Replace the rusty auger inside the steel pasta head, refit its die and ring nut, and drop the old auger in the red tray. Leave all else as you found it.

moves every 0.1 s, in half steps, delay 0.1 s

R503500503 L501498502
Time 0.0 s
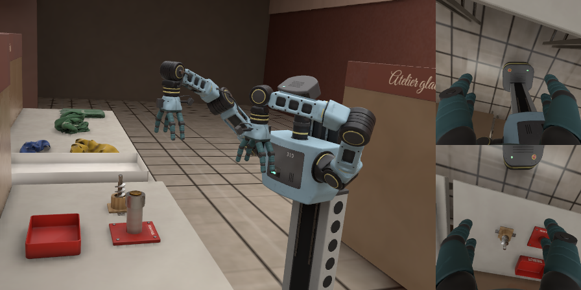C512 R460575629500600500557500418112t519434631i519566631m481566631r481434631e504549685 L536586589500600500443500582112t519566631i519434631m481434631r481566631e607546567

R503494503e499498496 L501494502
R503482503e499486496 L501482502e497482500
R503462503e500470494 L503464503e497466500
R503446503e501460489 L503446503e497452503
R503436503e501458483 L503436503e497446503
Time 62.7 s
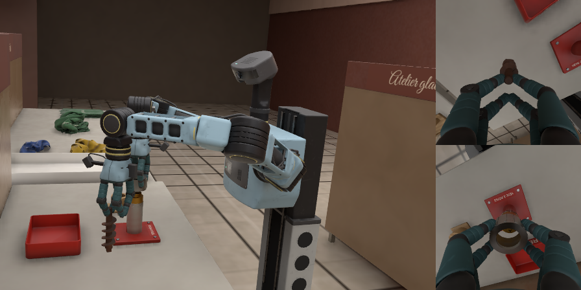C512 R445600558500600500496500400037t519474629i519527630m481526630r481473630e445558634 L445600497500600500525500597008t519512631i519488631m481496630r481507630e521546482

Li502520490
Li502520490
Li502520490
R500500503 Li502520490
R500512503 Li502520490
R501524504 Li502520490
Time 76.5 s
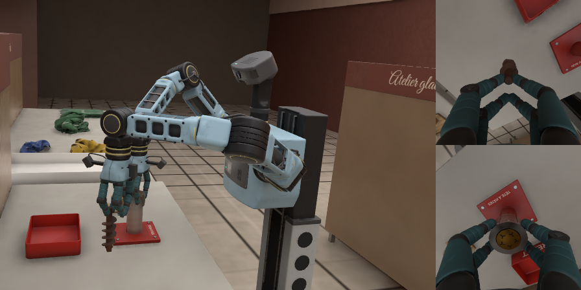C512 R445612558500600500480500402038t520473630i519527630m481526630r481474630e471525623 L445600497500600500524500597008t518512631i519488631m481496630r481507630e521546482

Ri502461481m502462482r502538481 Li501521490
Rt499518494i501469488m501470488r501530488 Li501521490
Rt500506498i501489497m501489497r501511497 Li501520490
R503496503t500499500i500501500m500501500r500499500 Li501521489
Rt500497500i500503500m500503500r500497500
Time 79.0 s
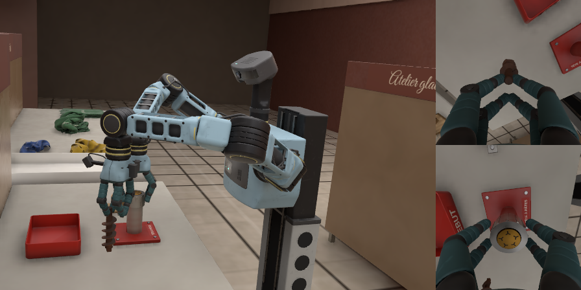C512 R445612558500600500591500542055t519465631i519536631m481536631r481464631e455538633 L445600497500600500524500597008t518512631i519488631m481496630r481507630e521546482

R503498503500364500500
R503498503500362500500
R503500503498362501500
R501500502498364501500e484528503
R500500503500364500500
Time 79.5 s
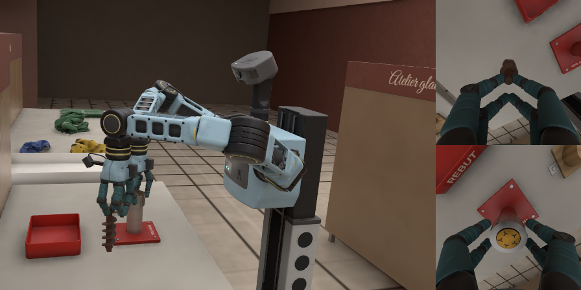C512 R445612558500600500522500598055t519465631i519536631m481536631r481464631e451543634 L445600497500600500524500597008t518512631i519488631m481496630r481507630e521546482

R501498502500364500500
R503500503500364500500
R503500503498364501500e490522504
R503500503498362501500
R501498504500362500500
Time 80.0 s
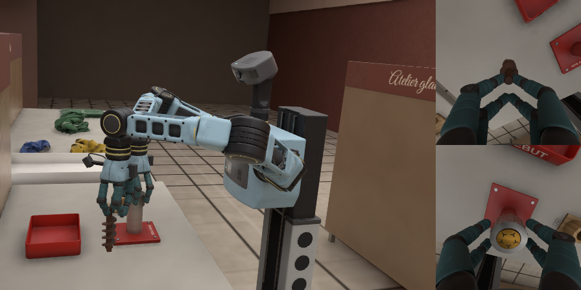C512 R445612558500600500430500571055t519465631i519536631m481536631r481464631e449549634 L445600497500600500524500597008t518512631i519488631m481496630r481507630e521546482

R503498503500362500500
R501498502500364500500
R501500502500364500500e493518498
R501500502500364500500
R501500504500364500500
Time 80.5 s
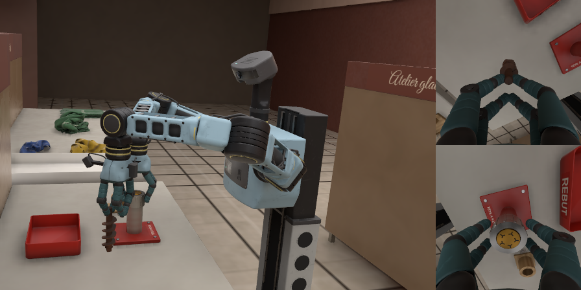C512 R445612558500600500405500468055t519465631i519536631m481536631r481464631e447554635 L445599497500600500524500597008t518512631i519488631m481496630r481507630e521546482

R503498503500364500500
R503498503500364500500
R501498502500362500500
R501500502500370500500
R500500503498408501500
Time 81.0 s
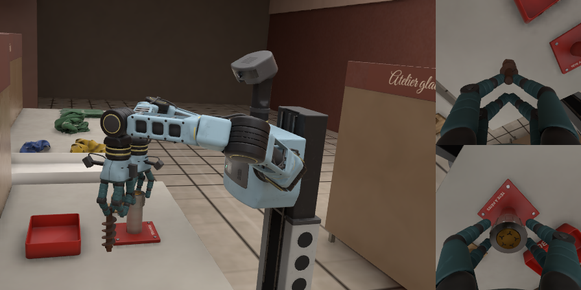C512 R445612558500600500475500403055t519465631i519536631m481536631r481464631e445558635 L445600497500600500524500597008t518512631i519488631m481496630r481507630e521546482

hold
R503498503500482500500
hold
hold
hold
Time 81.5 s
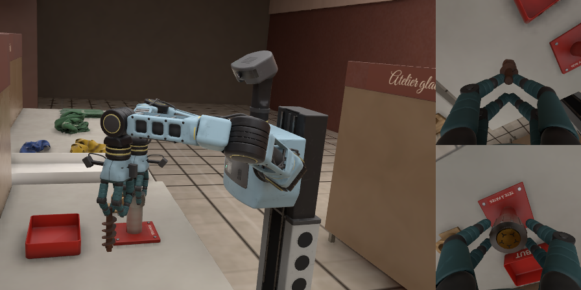C512 R445612558500600500497500400055t519465631i519536631m481536631r481464631e445559635 L445600497500600500524500597008t518512631i519488631m481496630r481507630e521546482

Rt500512501i500488501m500488500r500512501
Rt500512501
Rt500504500i500496500m500496500r500504500
Rt500507497i500489497m500488497r500511497
Rt500518493i500472490m500471489r500527490
Rt500528488i500460480m500459479r500540480
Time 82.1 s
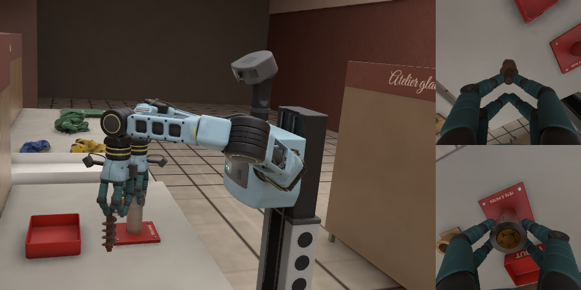C512 R445612558500600500497500400039t519472631i519528631m481528631r481472631e445559635 L445600497500600500524500597008t518512631i519488631m481496630r481507630e521546482

Ri500461480r500540480
Rm500460480r500539481
R501496502500524500500t499525490
R501496502500566500500
R501496502500606500500
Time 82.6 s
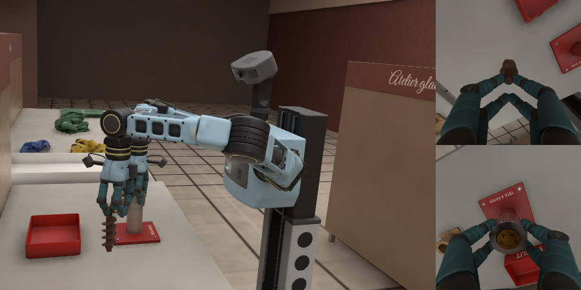C512 R445612558500600500490500401036t520474630i519526630m481527631r481473630e445559635 L445600497500600500524500597008t518512631i519488631m481496630r481507630e521546482

R501496502500626500500
R501496502500634500500e506482500
R503496503500634500500
R503496503498636501500
R503496503498636501500
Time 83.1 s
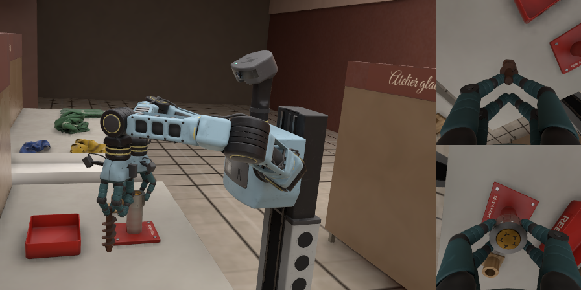C512 R445612558500600500420500440036t519474630i519526630m481527631r481473630e446557635 L445600497500600500524500597008t518512631i519488631m481496630r481507630e521546482

R503496503500636500500
R501496502500634500500e507480496
R503496503500634500500
R503496503498634501500
R503496503498636501500
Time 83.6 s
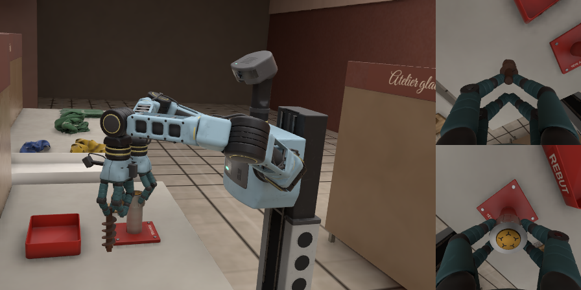C512 R445612558500600501406500534036t519474630i519526630m481527631r481473630e447553635 L445600497500600500524500597008t518512631i519488631m481496630r481507630e521546482

R503496503498636501500e510478496
R503496503500636500500
R503496503499636498500 Lt501488495i499521489
R503496503500634500500e512476495 Li499521489
R503496503498634501500 Li499521489
